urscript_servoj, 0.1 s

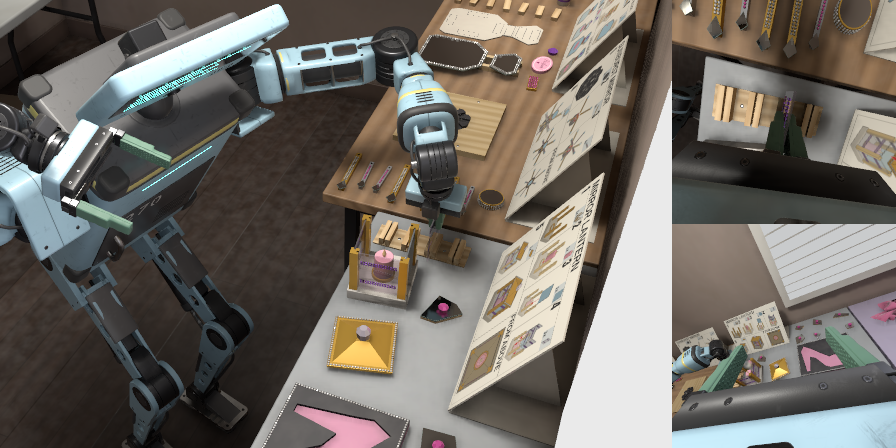R joints 42 113 46 133 102 -51 -123, 403 -226 480, 86 40 -32, 36 -92 -17, 110. L joints 133 53 -105 99 -92 97 152, 519 363 76, -9 26 -96, 95 31 0, 4. Torso joints 328. Base. Camera 1144 -700 1196, -47 56 -68, 77 64 0
servoj([0.7411, 1.9682, 0.7970, 2.3279, 1.7731, -0.8861, -2.1458]) # right
rq_move(0) # right
servoj([2.3176, 0.9264, -1.8340, 1.7193, -1.6063, 1.6850, 2.6602]) # left
rq_move(246) # left
set_torso([0.328])
set_base([0.000, 0.000, 0.0000])

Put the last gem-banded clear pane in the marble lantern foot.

servoj([0.7416, 1.9674, 0.7970, 2.3281, 1.7732, -0.8867, -2.1461]) # right
servoj([2.3468, 0.9254, -1.8145, 1.7160, -1.5851, 1.7242, 2.6521]) # left
rq_move(255) # left
set_base([0.000, 0.000, 0.0004])
